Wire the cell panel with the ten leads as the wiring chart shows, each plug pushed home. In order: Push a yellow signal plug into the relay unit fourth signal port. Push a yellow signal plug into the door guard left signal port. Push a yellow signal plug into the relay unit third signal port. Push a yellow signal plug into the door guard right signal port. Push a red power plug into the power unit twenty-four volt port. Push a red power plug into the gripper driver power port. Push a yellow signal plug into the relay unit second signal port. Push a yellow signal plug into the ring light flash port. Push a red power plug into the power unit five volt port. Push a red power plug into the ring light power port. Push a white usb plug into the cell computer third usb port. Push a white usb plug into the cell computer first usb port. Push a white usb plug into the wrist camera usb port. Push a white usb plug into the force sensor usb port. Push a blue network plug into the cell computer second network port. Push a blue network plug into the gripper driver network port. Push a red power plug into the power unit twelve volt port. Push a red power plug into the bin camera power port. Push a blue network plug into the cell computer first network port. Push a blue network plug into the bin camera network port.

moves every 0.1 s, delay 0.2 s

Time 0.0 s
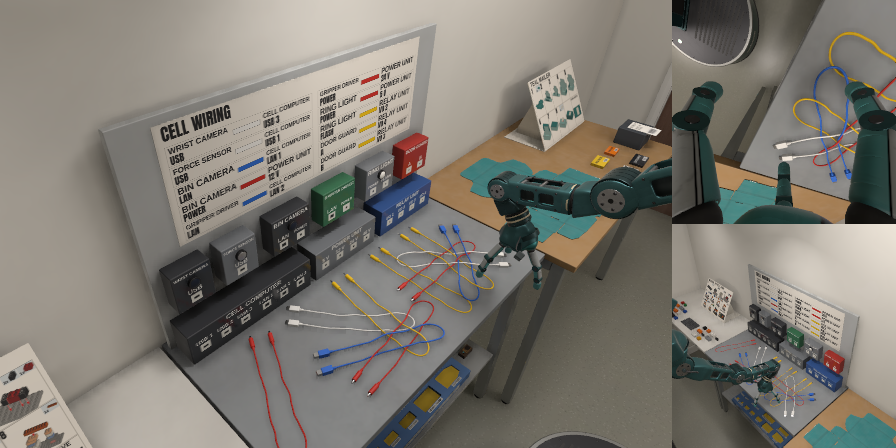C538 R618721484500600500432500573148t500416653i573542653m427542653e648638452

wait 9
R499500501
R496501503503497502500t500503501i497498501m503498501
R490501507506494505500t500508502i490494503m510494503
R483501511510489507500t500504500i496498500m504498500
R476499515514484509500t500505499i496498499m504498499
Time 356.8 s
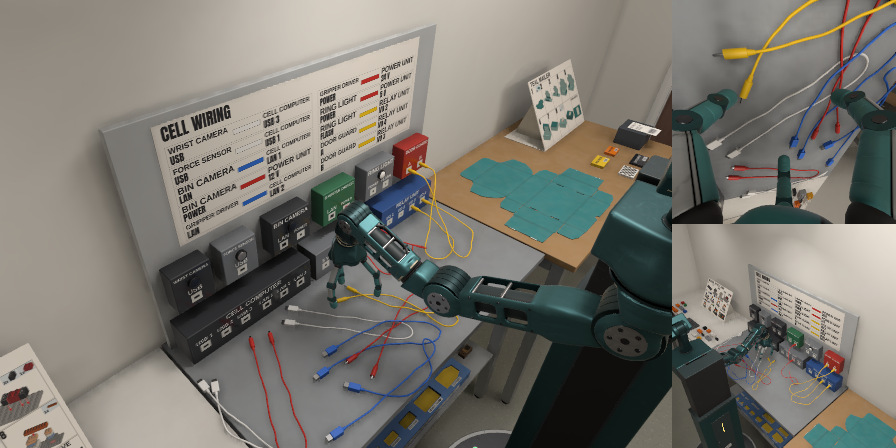C538 R511726467510596474534472410119t500432652i559534653m442534653e561686428

R501495499
R501490499
R500489500
R500491500
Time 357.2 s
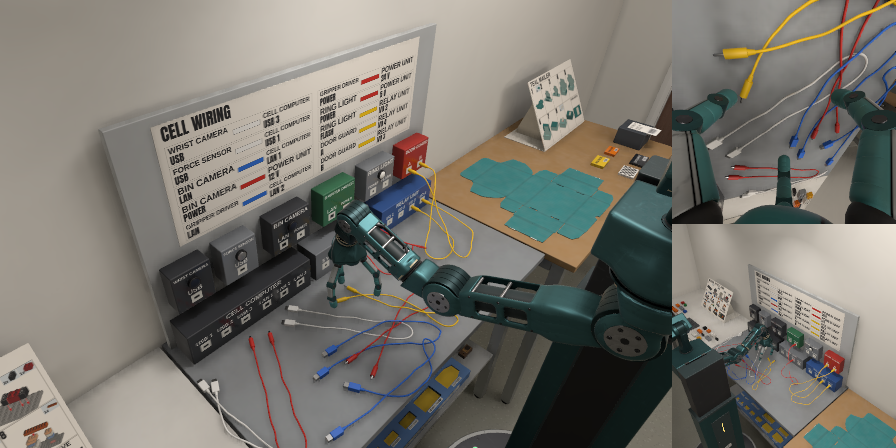C538 R511726466510596474534472410119t500432652i559534653m442534653e561686428

R500495500
hold
hold
hold
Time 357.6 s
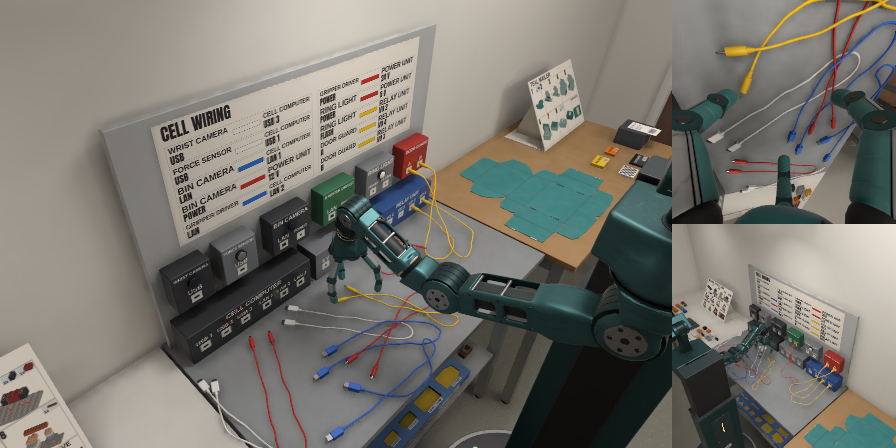C538 R511722466510596474534472410119t500432652i559534653m442534653e560684428

R500498500
R500491500e500492500
R500482500e500483500
R500477500e500478500
R501477500e500478500
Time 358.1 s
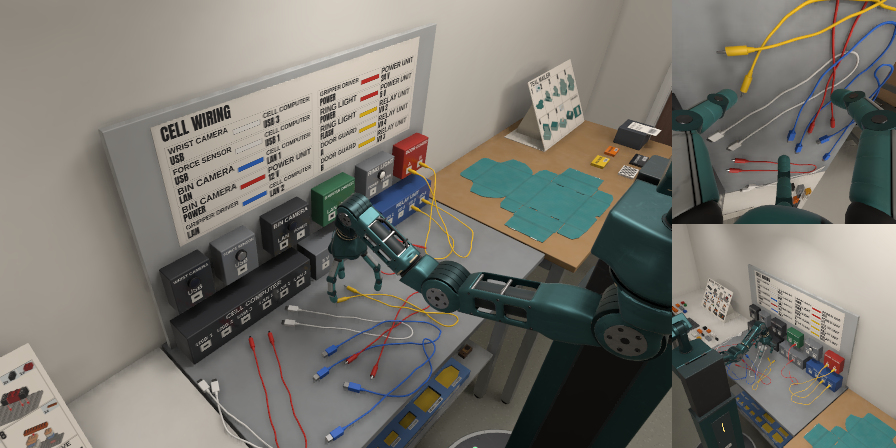C538 R511720467510596474534472410119t500432652i559534653m442534653e560683428

R500481500e500480499
R500488500e501486499
hold
hold
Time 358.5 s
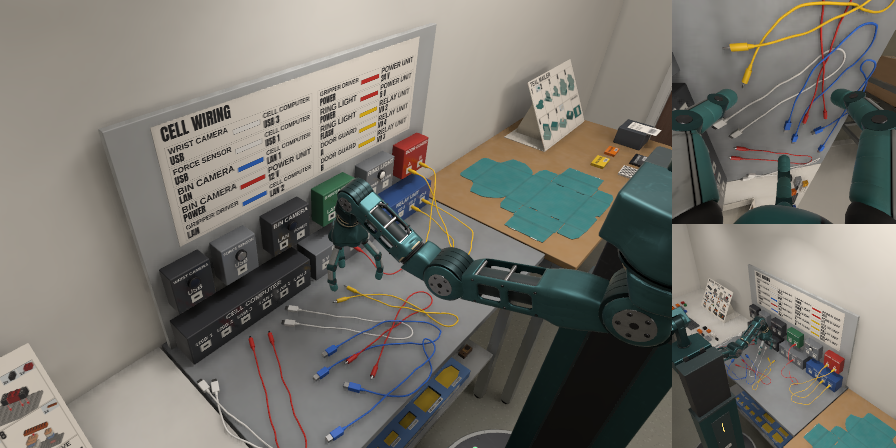C538 R511710467510596474534472410119t500432652i559534653m442534653e560673428

hold
hold
hold
R502505500500501500500
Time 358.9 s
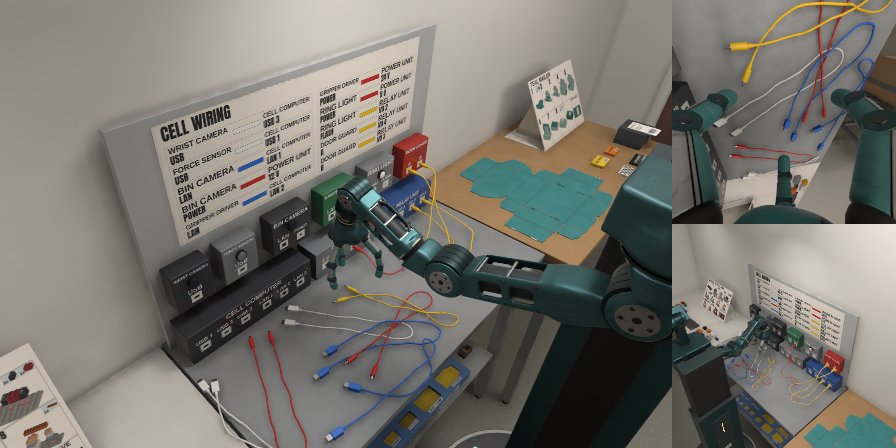C538 R511710467510596474534472410119t500432652i559534653m442534653e560672428

R504513502
R506524503501502500500
R507532503501504500500
R505534502
R503532502
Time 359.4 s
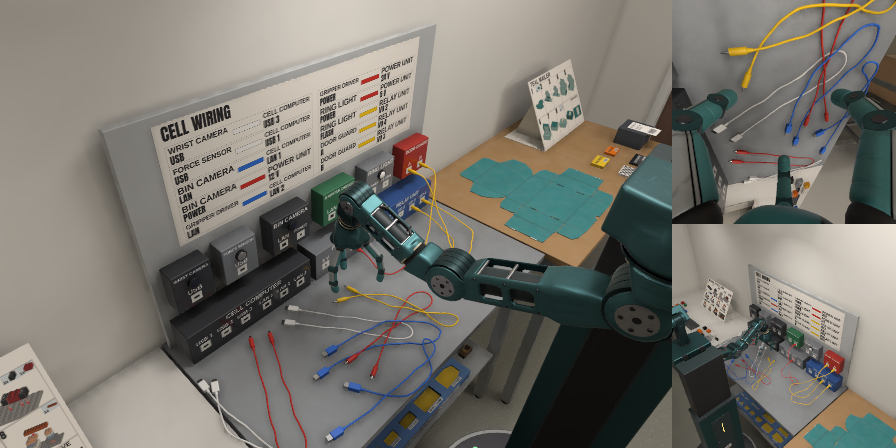C538 R512715467509596474532472410119t500432652i559534653m442534653e562675428

R502524501
R501515500
R500506499
hold
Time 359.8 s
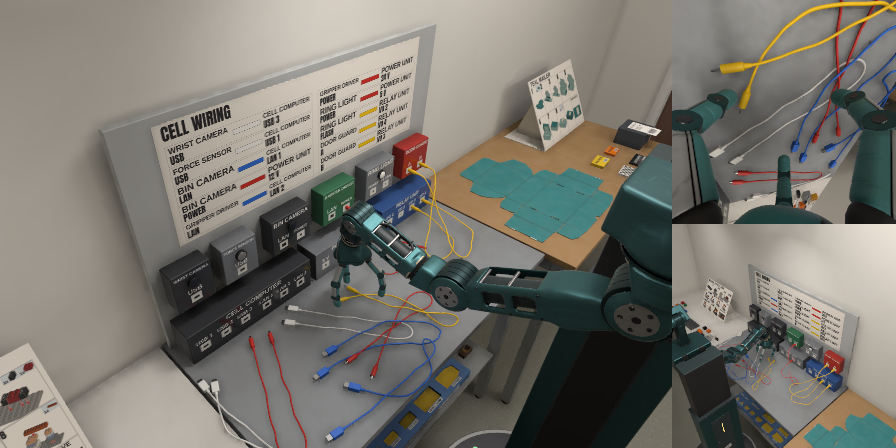C538 R514729468509596474530473409119t500432652i559534653m442534653e565681427

R500500500
hold
hold
hold
R499505500
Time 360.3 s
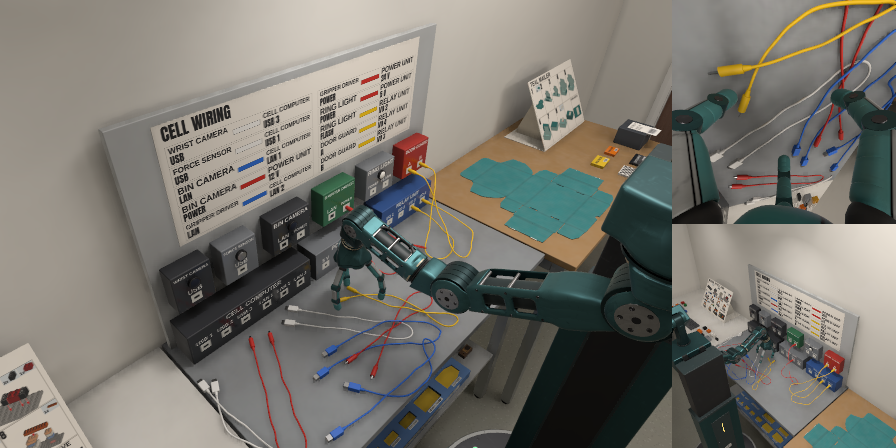C538 R514730468508596474530473409119t500432652i559534653m442534653e565682427

R499511500
R500515500
R500515500
R500513500
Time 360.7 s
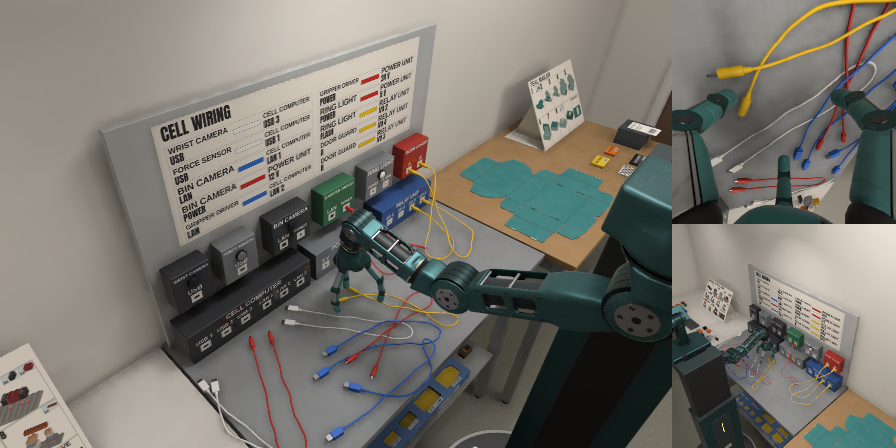C538 R513733468508596474530473409119t500432652i559534653m442534653e565682426

R500509499
R503505497
R507503494
R510501491
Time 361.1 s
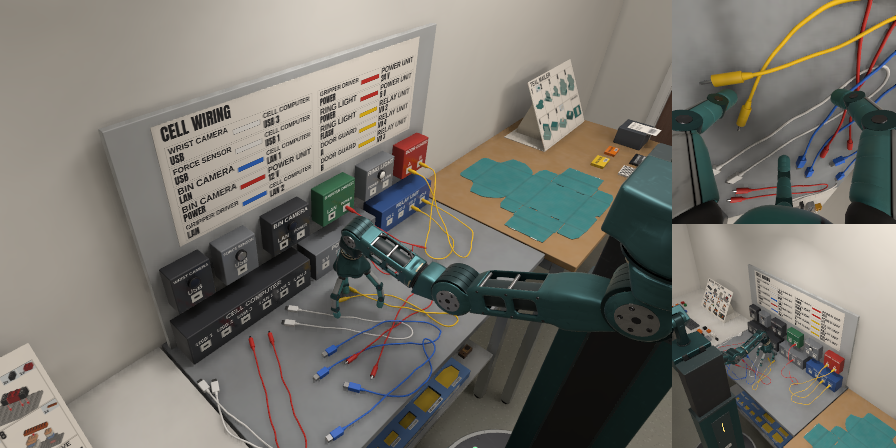C538 R514738468509596474530473409119t500432652i559534653m442534653e565683426

R511501489
R511501489
R511501490
R511501490
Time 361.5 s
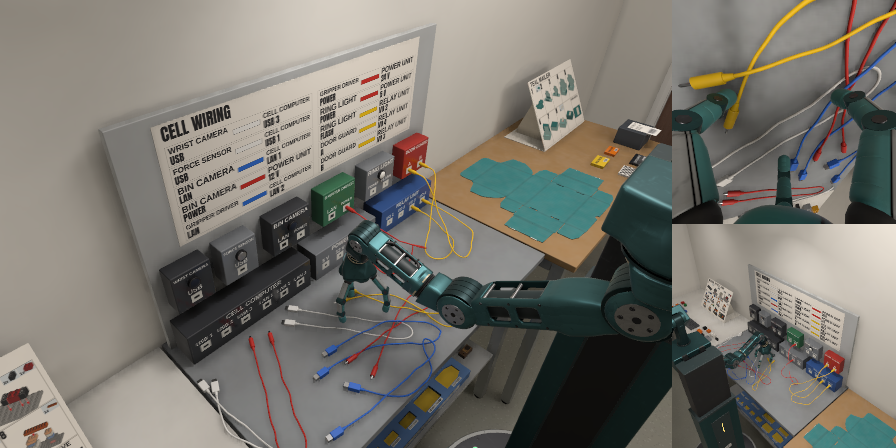C538 R518739464508596475530474408119t500431652i559534653m442534653e569690423

R511501490
R511501490
R510501490
R509501490
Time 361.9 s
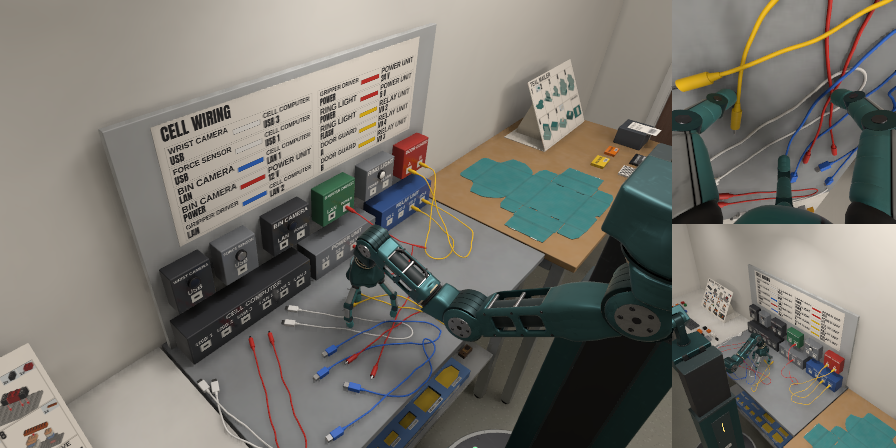C538 R522739460508597475530474408120t500431652i559534653m442534653e573697420

R508500492
R502499499t500501501
R495497505499501499500
R492492508
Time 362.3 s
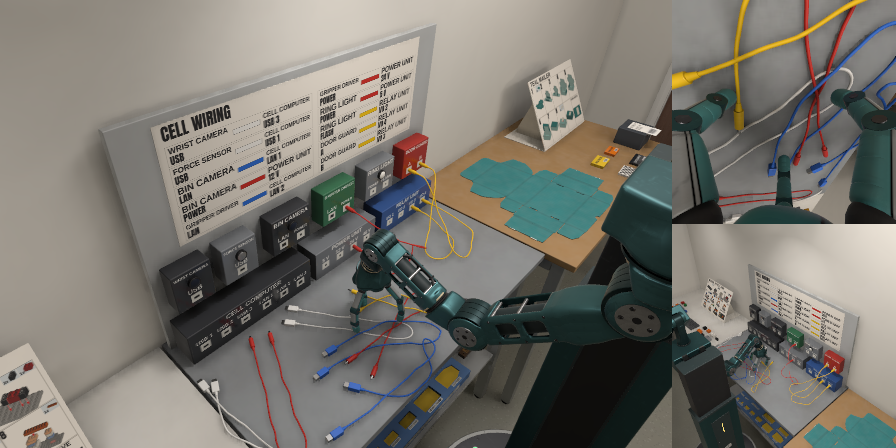C538 R526739457508596475530474408120t500431652i559534653m442534653e575701417

R493487507
R495480505
R497475503t500500499
R499478502
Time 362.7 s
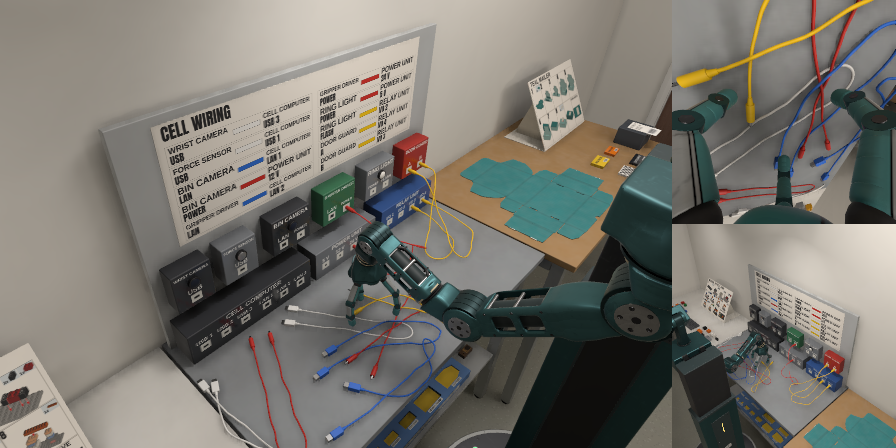C538 R523735460509596474529473408119t500432653i559534653m442534653e572697420

R499486501
R500494500
hold
hold
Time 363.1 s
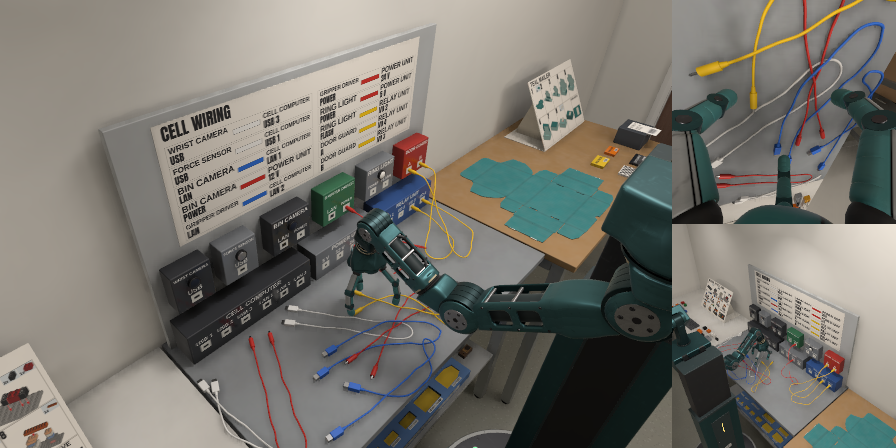C538 R522727460509596474529473408119t500432652i559534653m442534653e570693422

R500494500
R500490500
R500489500
R500491499
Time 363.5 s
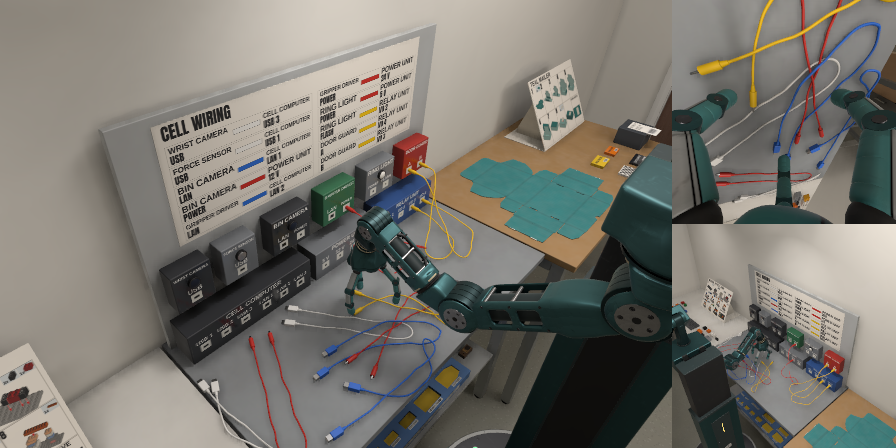C538 R522725460509596474529473408119t500432652i559534653m442534653e570693422

hold
R500498500
hold
hold
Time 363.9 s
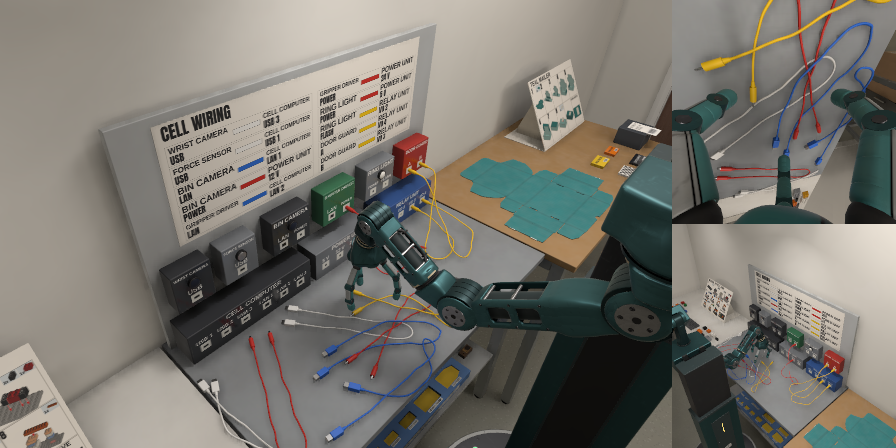C538 R522722460509596474529473408119t500432652i559534653m442534653e569691423

B501500500
B509500498
B522500495
B532500493
B530500494
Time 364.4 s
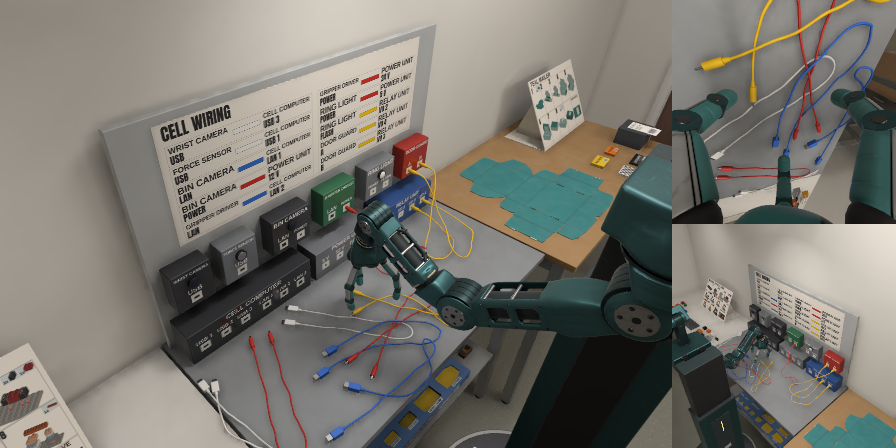C538 R522722460508596474529473408119t500432652i559534653m442534653e568691422

B517500496
hold
hold
hold
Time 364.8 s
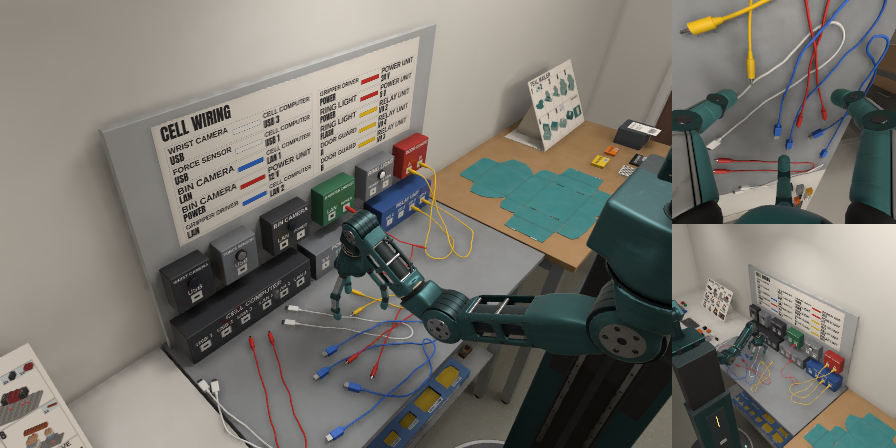C538 R513722452509596475528473408119t500432652i559534653m442534653e561691415

hold
hold
hold
hold
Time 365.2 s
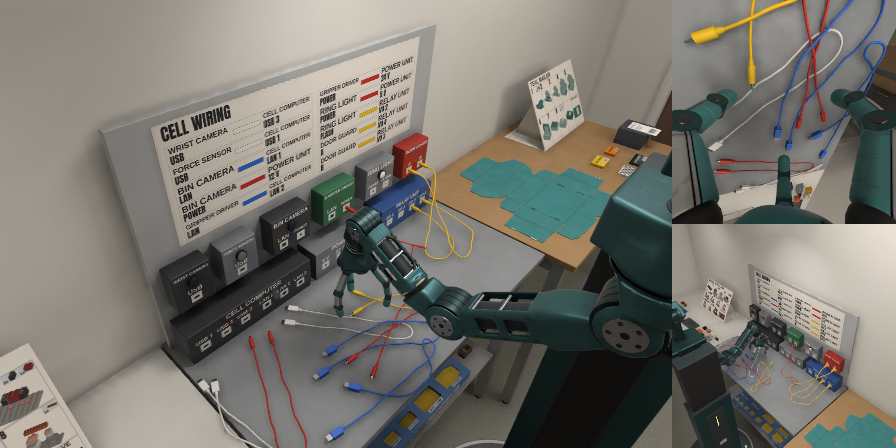C538 R515722454508596474528473408119t500432652i559534653m442534653e561691415

R503499503501505499500t500501500
R502499503502512498500t500507500i495497500m505497500
R502498504503520497500t500512500i490494500m510494500
R503498507505528496500t500511500m510494500
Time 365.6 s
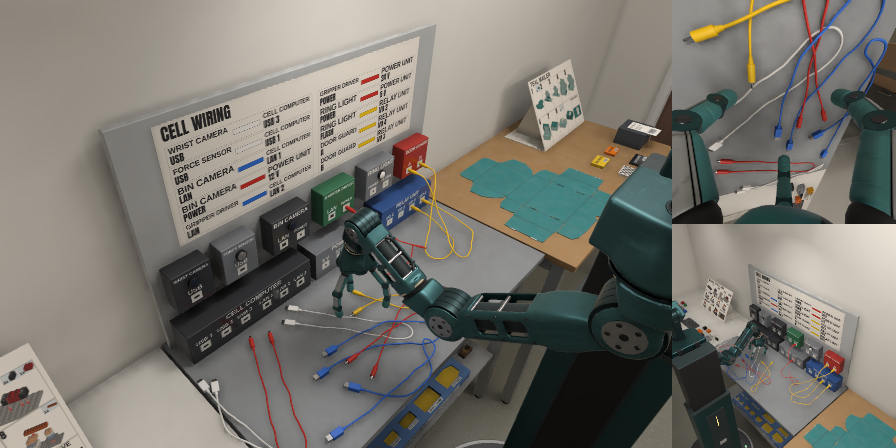C538 R515722454508596474525473407119t500432652i559534653m442534653e561691415

R505497509507534496500t500507500i490494500m510494500
R506497508508537498500t500504500i490494500m510494500
R506497507513535504500t500503500i490494500m510494499
R505498506519532510500t500505500i490494495m510494494
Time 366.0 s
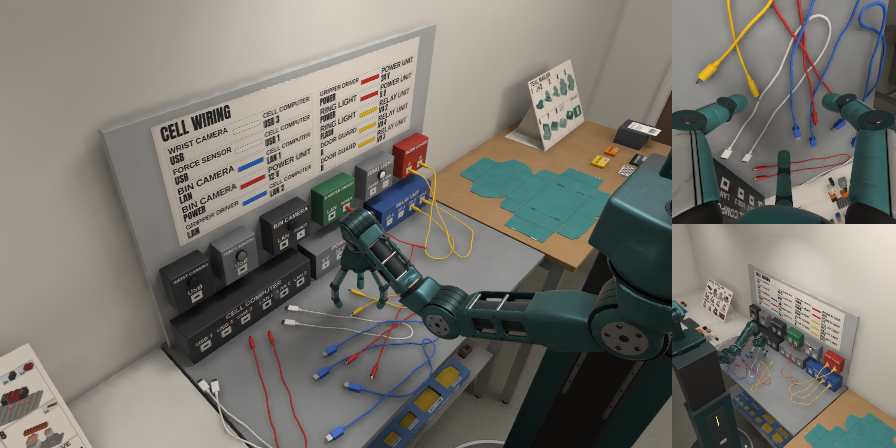C538 R516721457503598479485480403095t500444652i549528653m452528653e559689415

R506499505521530516500t500507500i490494490m510494489
R506498505520528520500t500512495i490494486m511494485
R506499505515526524500t500512492i490494488m510494489
R505500505511525527500t500511489i490494493m510494494
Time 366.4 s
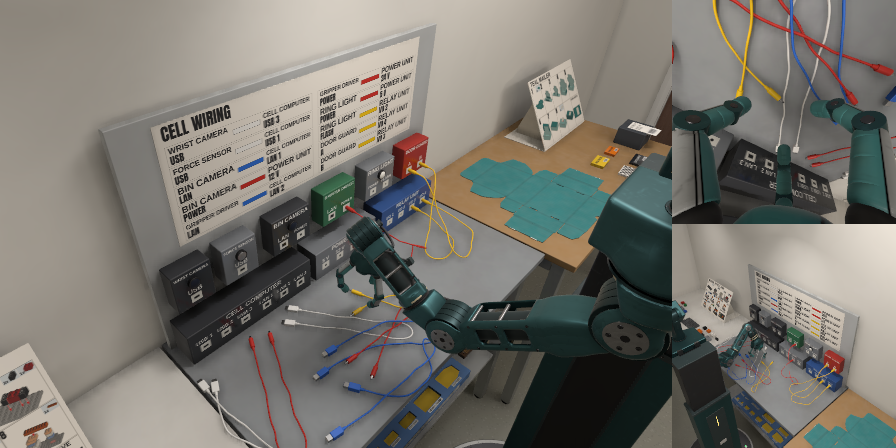C538 R518720461483598507441495420070t500450652i535520648m466520647e563697410

R505500505506525530500t500512489i490495498m509495499
R505500504502524531500t500511492i490494499m509495500
R505500504497524532500t500508496i495497500m504498500
R504500504494523532500t500505499i496498500m504498500
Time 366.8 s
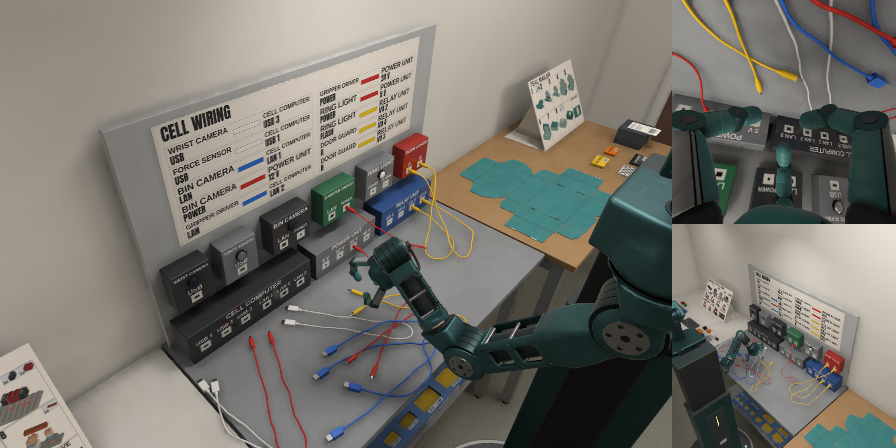C538 R520719464454582535419477446041t500466641i523513637m478513636e573709403

R503500504490523531500t500504500i498499500
R502501503487523531500t500504500
R502500503484523530500t500506500
R503500503482523528500t500503499i498499499m502499499
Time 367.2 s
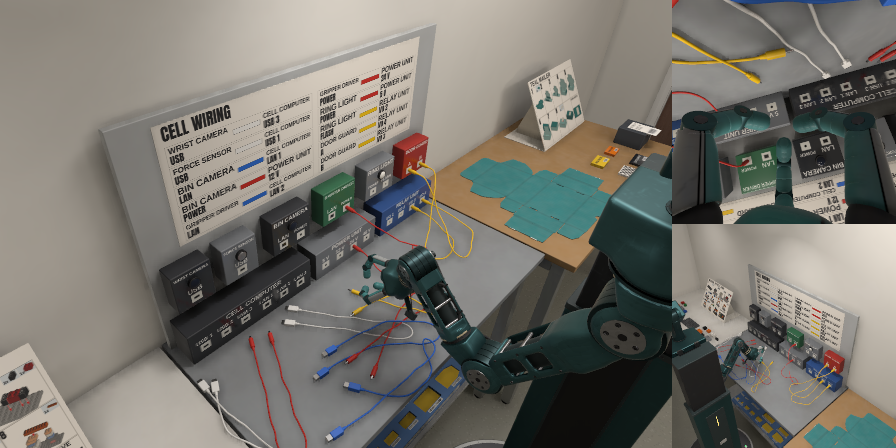C538 R521718466435559549426436480026t500475637i517510637m483510637e583715400

R503500503479522526500t500504497i494497496m506497496
R502499503477522525500t500501499i499499499m501500499
R501499503475522523500t500501501i502501501m498501501
R501500503473522521500
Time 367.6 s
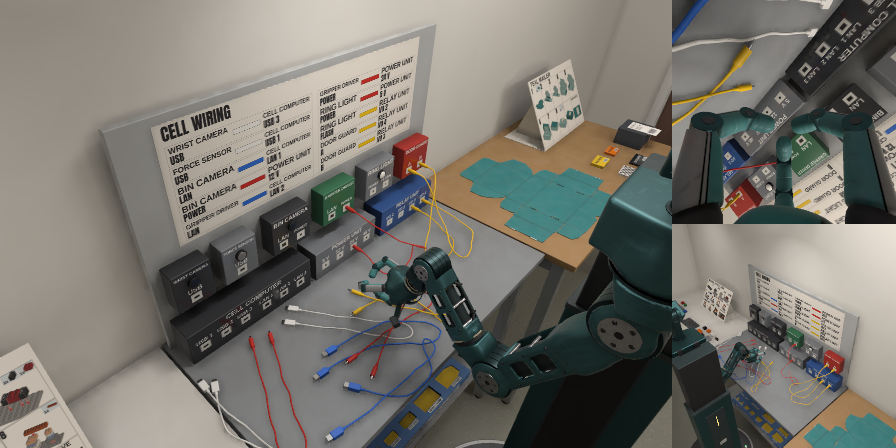C538 R521718467432545558460411522019t500480636i515508635m486508636e588718400

R502499504471521518500t500501501
R502499504470521516500
R501499505468521513500
R501499505467520510500
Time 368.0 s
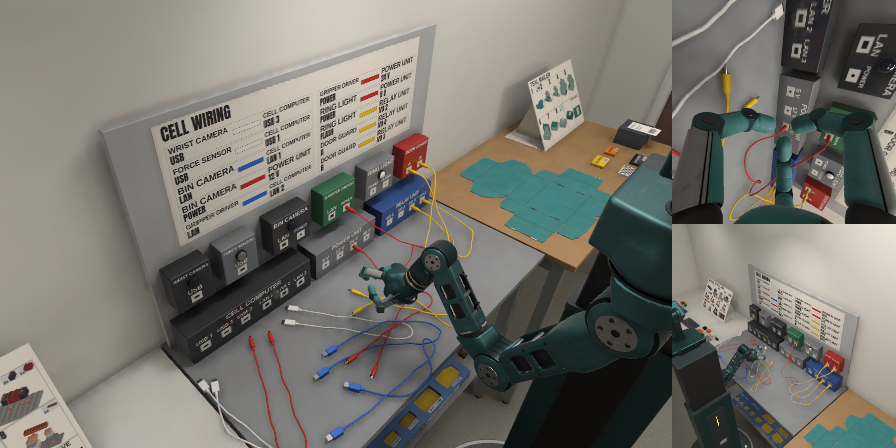C538 R522718469438550561501423564021t500481637i516509636m484509636e590717404

R502500506466520506500
R502501507465520503500
R502502507466521498500
R503503507467522495500
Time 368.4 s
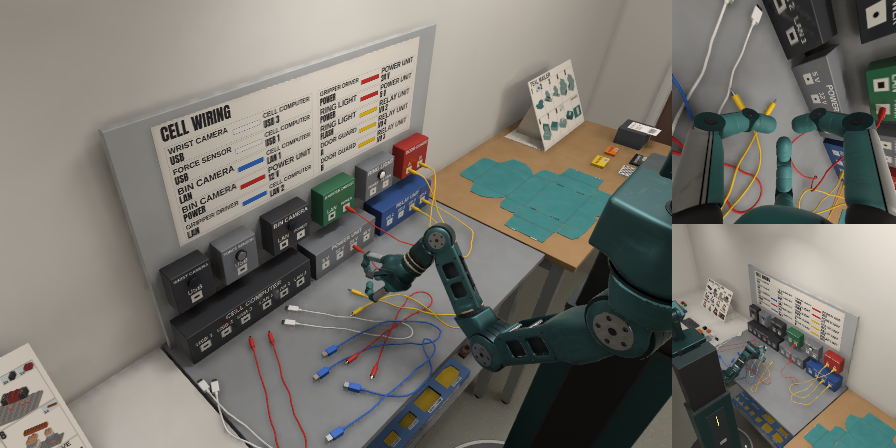C538 R523718471448570549534465587021t500481637i516509636m484509636e588711413

R503505507472526498500
R502506506478531502500
R502507503484535507500
R503507502489537511500
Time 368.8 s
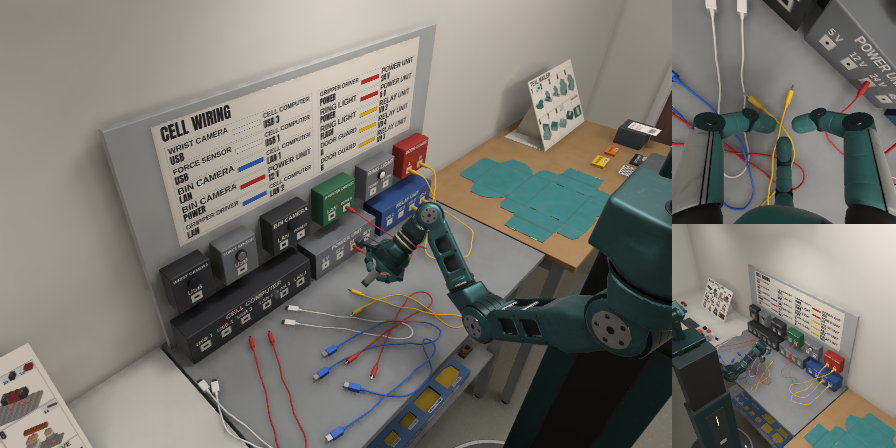C538 R524720473464590525564504577021t500481637i516509636m484509636e585703423

R502508502491537513500
R501508503491536515500
R501508503491536516500
R501509502491536516500
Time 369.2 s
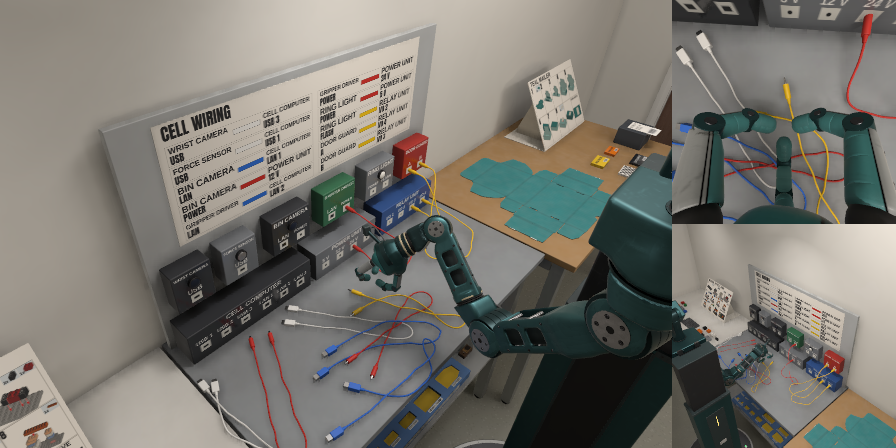C538 R525723475465590525591527530021t500481637i516509636m484509636e589710416

R500510502490535516500
R498511503490533516500
R496516505492527514500
R494520507494520510500
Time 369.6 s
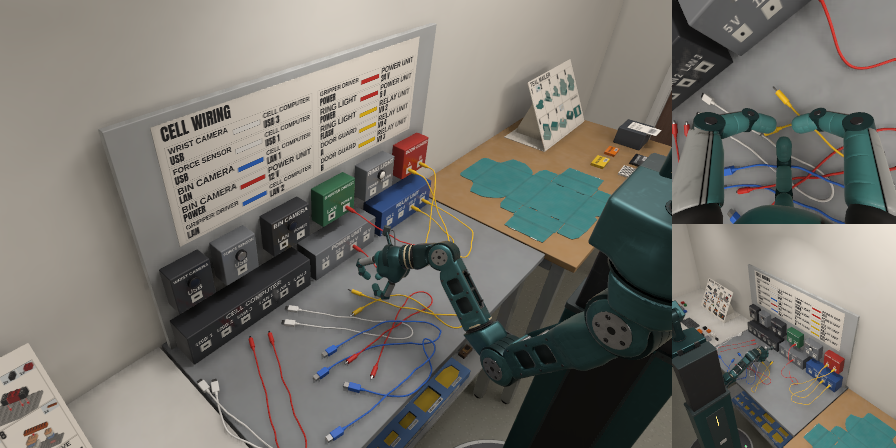C538 R525727476460586531584549475021t500481637i516509636m484509636e594718405

R493520506497511505500
R494515505
R497508502
hold
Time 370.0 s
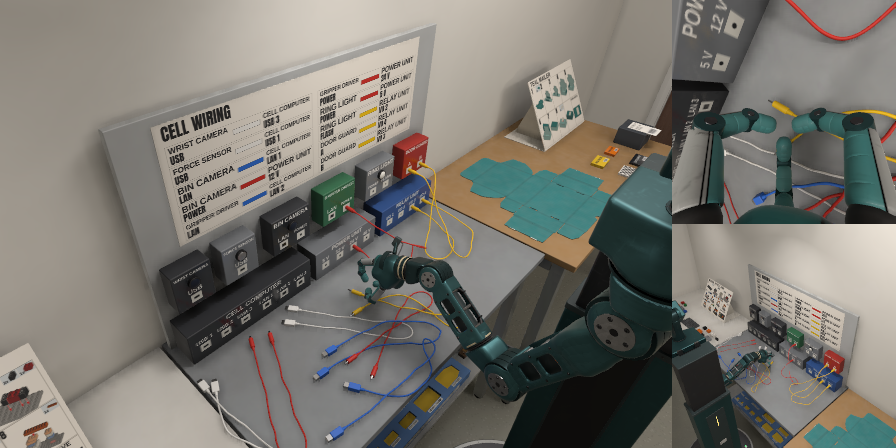C538 R523735479457583536564556447021t500481637i516509636m484509636e595720399

hold
hold
R497504503
R494508506500499500500
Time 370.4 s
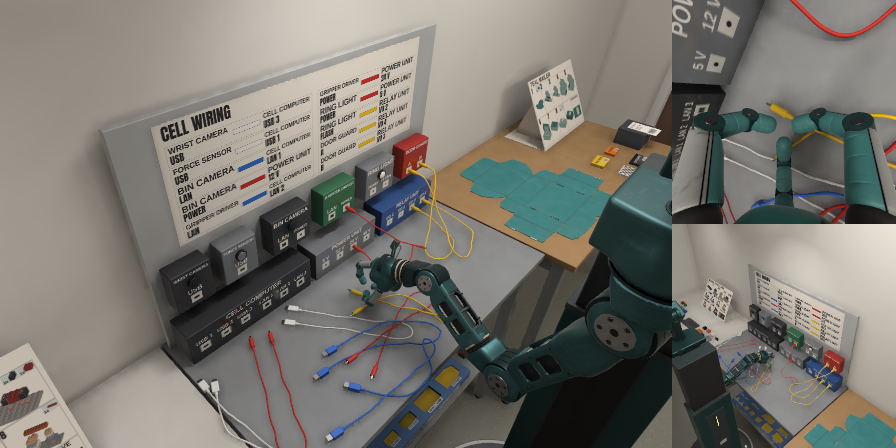C538 R522737480457583536563556447021t500481636i516509636m484509636e595720399

R492510507
R492512507
R494513505
R496512503
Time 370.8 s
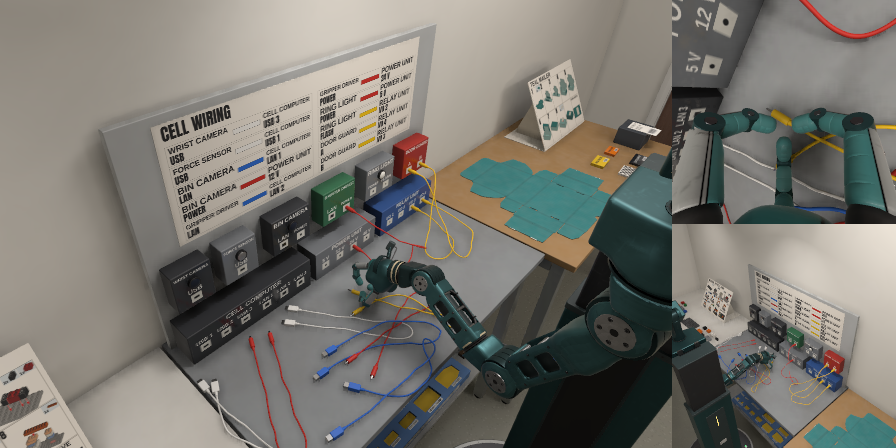C538 R519741482457583536564556447021t500481637i516509636m484509636e594719400

R498509502
R500506501
R501505500
R500504499
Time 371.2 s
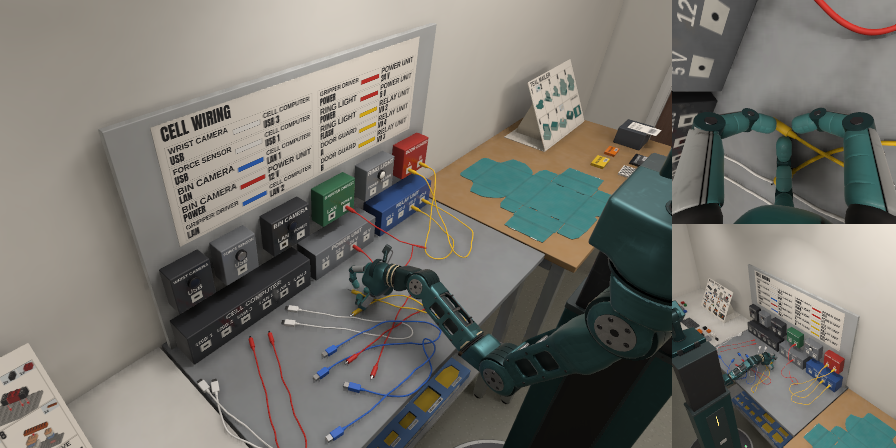C538 R518745484457583536564556447020t500481637i516509636m485509636e593719401

hold
Rt500503500i498499501m502499501
Rt500505500i496498500m504498500
Rt500505500
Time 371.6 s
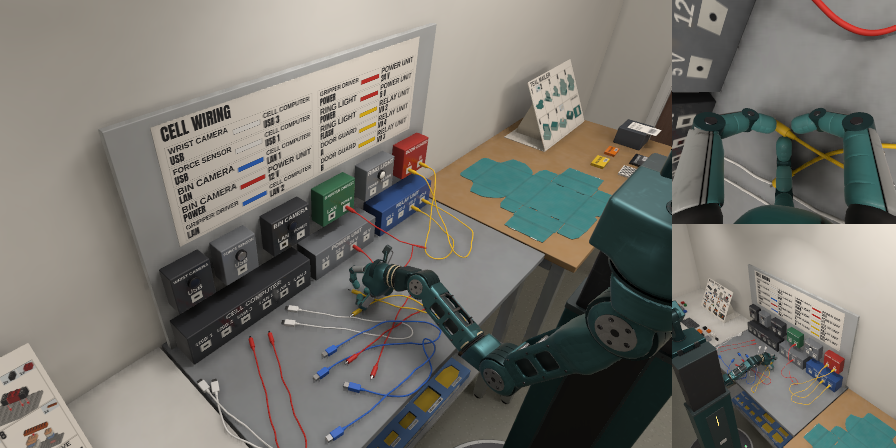C538 R518745484457583536564556447020t500481637i516509636m485509636e593719402

Rt500505500i496498500m504497500
Rt500504500i496498500m504498500
Rt500504500i496498500m504498500
Rt500501498i497498497m503498497
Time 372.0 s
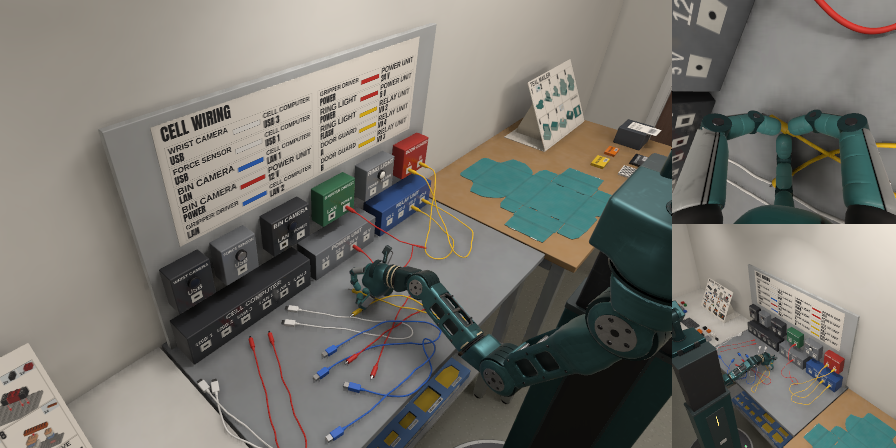C538 R518745483457583536564556447010t500488637i512507636m489507637e593719401

Rt500505495i491495492m510494491
Rt500509492i485491486m516491485
Rt500509494i484491486m516491485
Rt500507496m515491487
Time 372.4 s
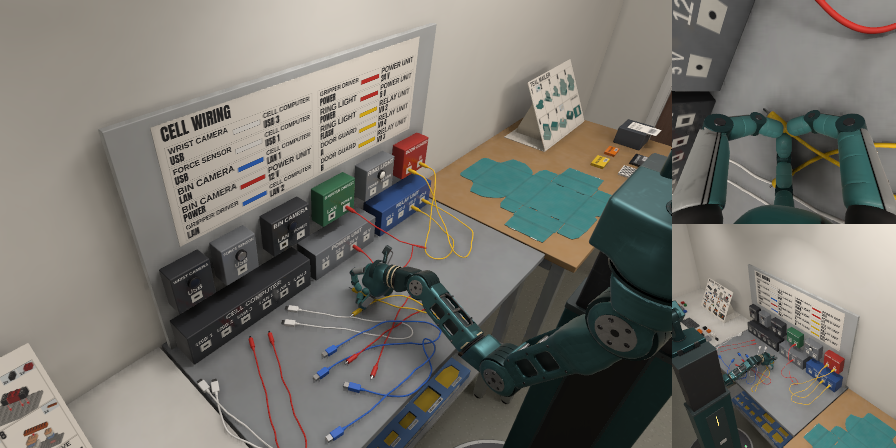C538 R518745483457583536564556447005t500491633i511506636m490506636e593719401

Ri486492488
Rt500506497i485492488
hold
Rt500507497
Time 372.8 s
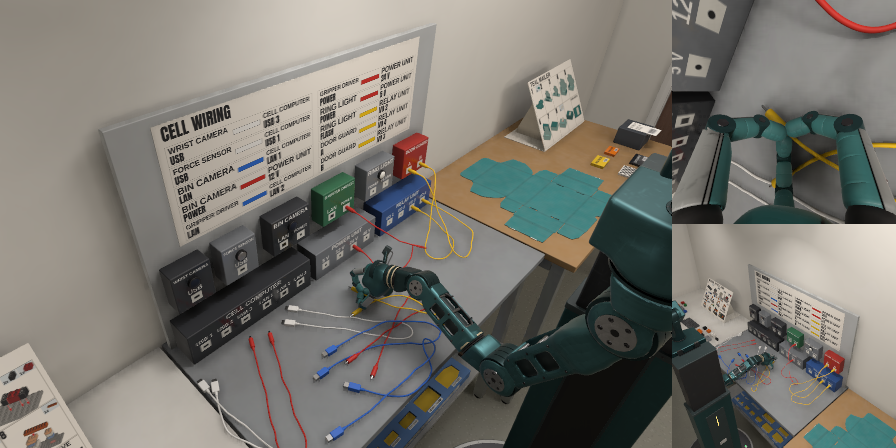C538 R518745483457583536564556447001t500494631i509505635m491505635e593719401

R500498500i485491487m516491487
R500493500
R500487500t500507496i484491486
R500483500m517490486
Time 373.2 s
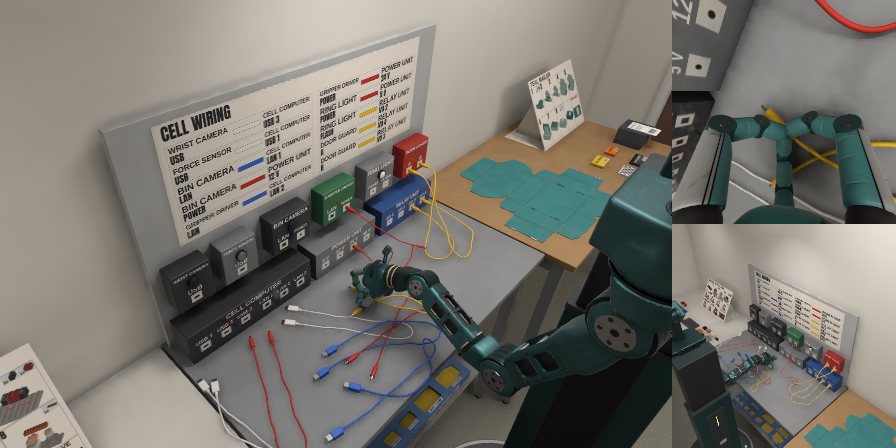C538 R518745483457583536564556447001t500494632i509505636m491505636e593719401

R500482500t500508496
R500484500
R500490500
hold
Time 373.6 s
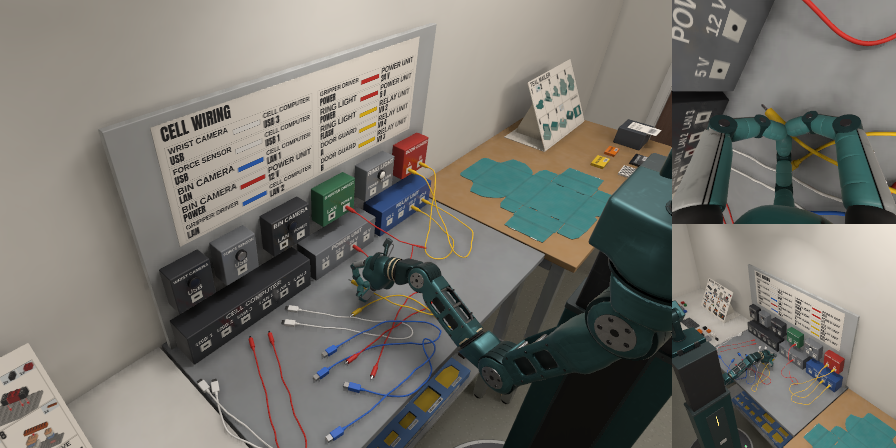C538 R518738483457583536564556447001t500495633i509505637m491505637e592718402

Rt500509494i483490484m517490484
hold
R501499499
R505495496
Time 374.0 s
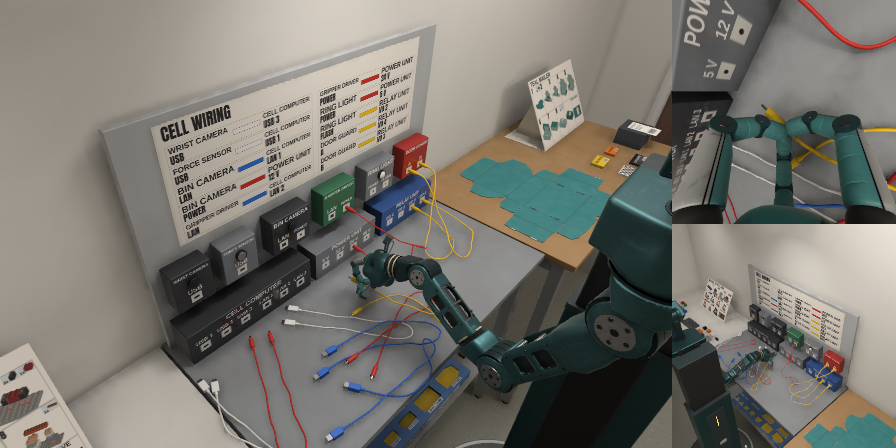C538 R518736483457583536564556447001t500495633i509505637m491505637e592718403

R510490492500500501500
R520482488501501502500
R530476488503502503500
R541476498504502504500
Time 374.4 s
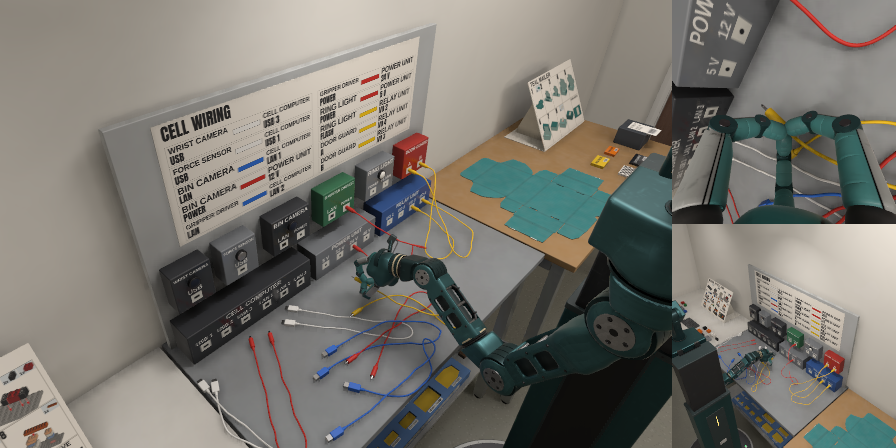C538 R521733481456582536563557447001t500495633i509505637m491505637e593719402

R548479510504503504500
R551483519504503505500
R550486523504503505500
R545488521503503503500
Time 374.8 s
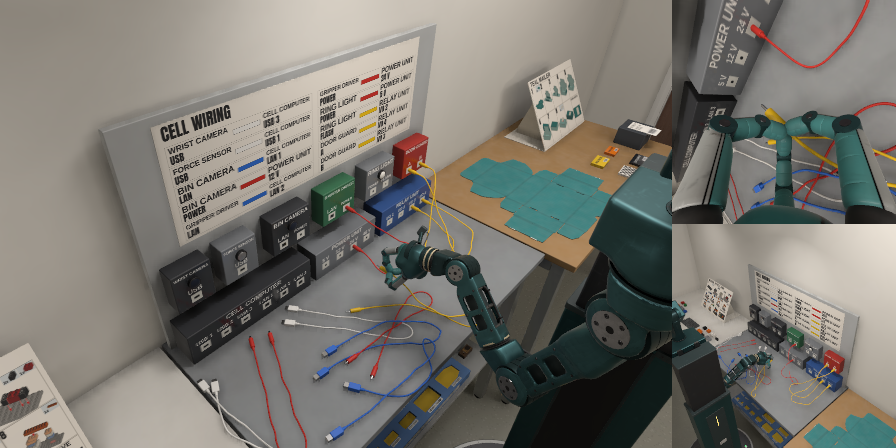C538 R539723482453577543557564448001t500495633i509505637m491505637e601722397

R538489517503502502500
R526493512502501501500
R516496508501501501500
R507498504
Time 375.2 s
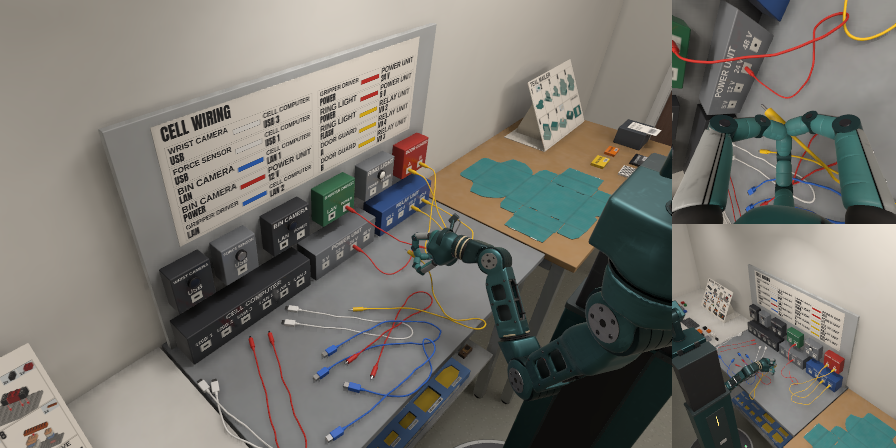C538 R558718491450572548552569450001t500495633i509505637m491505637e608722400

hold
hold
B499500500
B493500500
B480500501
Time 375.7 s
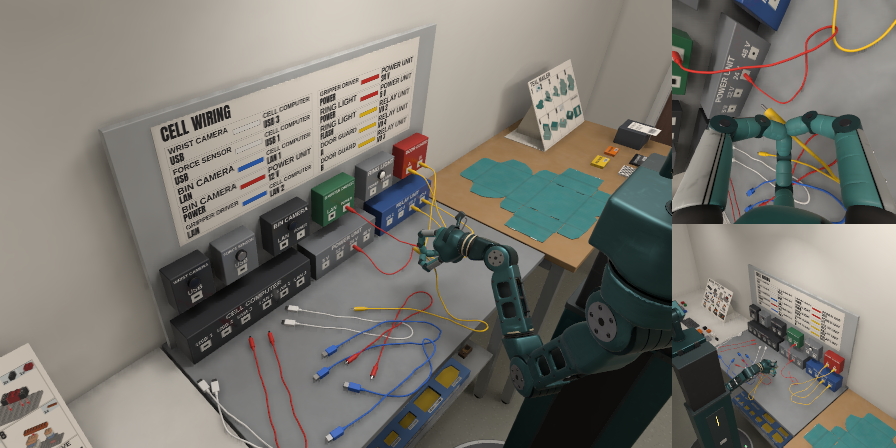C538 R560717493450572548551570450001t500495633i509505637m491505637e609722401

B466500501
B454500502
B446500502
B441500502
